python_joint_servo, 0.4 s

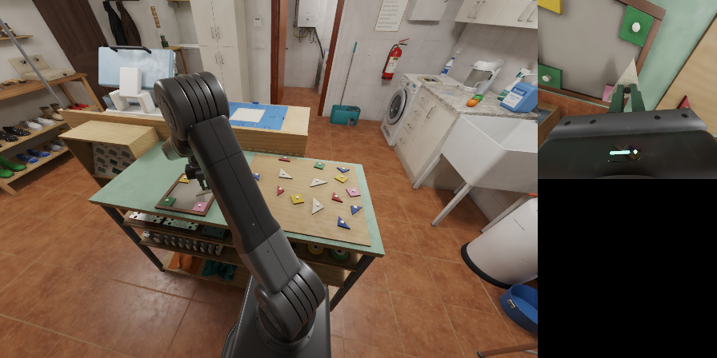R joints -53 45 76 0 59 29, 444 406 82, 0 0 -100, 42 -91 0, 12. Torso joints 478. Base. Head 11 42. Camera -87 18 666, 73 15 -67, 20 -98 0
arm.servo_j([-0.931, 0.793, 1.323, -0.005, 1.027, 0.504])
arm.gripper.move(0.012)
torso.move(0.478)
base.move(0.000, 0.000, 0.000)
head.move(0.197, 0.732)

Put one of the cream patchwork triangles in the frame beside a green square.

arm.servo_j([-1.009, 0.948, 1.011, 0.000, 1.185, 0.424])
arm.gripper.move(0.000)
